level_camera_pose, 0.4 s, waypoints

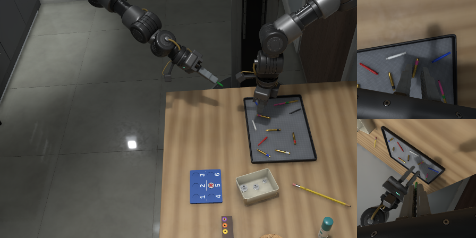R 22 955 992, 76 57 -30, -26 70 67, 4. L 181 1048 937, -7 100 3, 39 1 92, 18. Camera 1106, -8 75 65, 99 10 0
R506739498576557470474570567004 L545762484493600503539501592018

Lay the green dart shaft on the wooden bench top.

R506739498576557470474570567000 L534753488469594513539500592018
